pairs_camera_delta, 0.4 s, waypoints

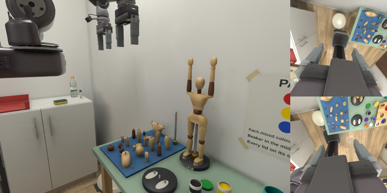R -70 -209 600, 0 98 20, 61 16 -77, 94. L -228 -278 877, 0 98 20, 61 16 -77, 94. Base. Camera 400, 0 -98 -21

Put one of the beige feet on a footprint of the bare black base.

R: position x=-1 y=+0 z=-5 rotation rx=+0.3 ry=+0.0 rz=-0.1 | L: position x=-1 y=-1 z=-6 rotation rx=+0.3 ry=+0.0 rz=-0.1 | base forward=-1 left=-1 turn_left=+0.0
